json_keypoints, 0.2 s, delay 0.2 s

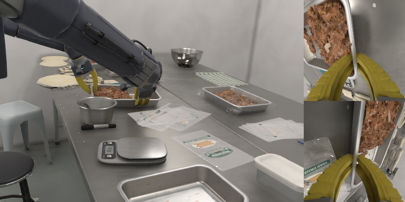R 782 157 797, 35 55 -76, 44 61 65, 2. L 694 384 809, 31 -23 -92, -74 55 -39, 2. Camera -180 -767 1243, 71 63 -31, 67 -74 5
{"right": {"points": [739.7, 90.8, 887.7, 776.7, 150.4, 789.7, 786.7, 164.2, 804.4]}, "left": {"points": [656.0, 412.4, 919.5, 685.8, 390.3, 804.9, 701.7, 378.5, 813.3]}}

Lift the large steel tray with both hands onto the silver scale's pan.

{"right": {"points": [738.1, 93.0, 904.0, 777.0, 152.6, 806.9, 785.7, 164.9, 820.0]}, "left": {"points": [653.0, 411.8, 932.5, 684.9, 390.0, 818.5, 699.5, 378.8, 826.4]}}
